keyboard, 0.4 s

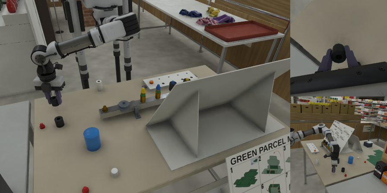R -394 582 735, 0 100 -1, 100 0 -1, 32. Base. Camera 1482, 1 60 80, 100 -2 0

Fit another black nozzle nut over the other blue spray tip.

> d73 r42 w6 q26 x9
